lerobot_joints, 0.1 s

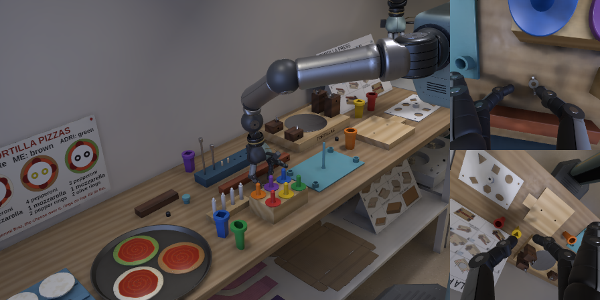R joints 135 56 -130 112 -81 21 9, 476 -351 323, 0 0 -100, -64 77 0, 25, tips 0 -22 144, 23 101 131, 0 21 146, -23 98 133. L joints 84 48 -118 76 -60 11 32, 522 378 25, -11 -8 -99, -4 100 -7, 36, tips 0 28 145, 23 -100 131, 0 -26 146, -23 -102 130. Torso joints 873. Base. Camera -544 1423 949, 68 -56 -47, -66 -74 -8
{"right_j1.pos": 134.5, "right_j2.pos": 56.5, "right_j3.pos": -129.8, "right_j4.pos": 112.3, "right_j5.pos": -80.7, "right_j6.pos": 20.7, "right_j7.pos": 9.2, "right_grip.pos": 20, "right_thumb_x.pos": 0.0, "right_thumb_y.pos": -22.1, "right_thumb_z.pos": 144.5, "right_index_x.pos": 23.0, "right_index_y.pos": 100.8, "right_index_z.pos": 130.8, "right_middle_x.pos": 0.0, "right_middle_y.pos": 20.8, "right_middle_z.pos": 146.4, "right_ring_x.pos": -23.0, "right_ring_y.pos": 97.8, "right_ring_z.pos": 133.4, "left_j1.pos": 83.9, "left_j2.pos": 47.5, "left_j3.pos": -118.4, "left_j4.pos": 75.8, "left_j5.pos": -60.1, "left_j6.pos": 10.6, "left_j7.pos": 32.3, "left_grip.pos": 29, "left_thumb_x.pos": 0.0, "left_thumb_y.pos": 27.7, "left_thumb_z.pos": 144.7, "left_index_x.pos": 23.0, "left_index_y.pos": -100.4, "left_index_z.pos": 131.1, "left_middle_x.pos": 0.0, "left_middle_y.pos": -26.0, "left_middle_z.pos": 146.4, "left_ring_x.pos": -23.0, "left_ring_y.pos": -101.5, "left_ring_z.pos": 130.2, "t1.pos": 872.7, "forward.pos": 0.0, "left.pos": 0.0, "turn_left.pos": 0.0}

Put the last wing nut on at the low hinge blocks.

{"right_j1.pos": 134.5, "right_j2.pos": 56.5, "right_j3.pos": -129.8, "right_j4.pos": 112.3, "right_j5.pos": -80.7, "right_j6.pos": 20.7, "right_j7.pos": 9.3, "right_grip.pos": 21, "right_thumb_x.pos": 0.0, "right_thumb_y.pos": -22.2, "right_thumb_z.pos": 144.7, "right_index_x.pos": 23.0, "right_index_y.pos": 103.5, "right_index_z.pos": 129.0, "right_middle_x.pos": 0.0, "right_middle_y.pos": 21.1, "right_middle_z.pos": 146.5, "right_ring_x.pos": -23.0, "right_ring_y.pos": 102.4, "right_ring_z.pos": 128.7, "left_j1.pos": 83.7, "left_j2.pos": 47.3, "left_j3.pos": -118.4, "left_j4.pos": 75.3, "left_j5.pos": -60.0, "left_j6.pos": 10.7, "left_j7.pos": 32.1, "left_grip.pos": 29, "left_thumb_x.pos": 0.0, "left_thumb_y.pos": 27.3, "left_thumb_z.pos": 144.7, "left_index_x.pos": 23.0, "left_index_y.pos": -103.2, "left_index_z.pos": 128.4, "left_middle_x.pos": 0.0, "left_middle_y.pos": -25.6, "left_middle_z.pos": 146.4, "left_ring_x.pos": -23.0, "left_ring_y.pos": -102.7, "left_ring_z.pos": 128.9, "t1.pos": 872.7, "forward.pos": -0.2, "left.pos": 0.1, "turn_left.pos": 0.0}
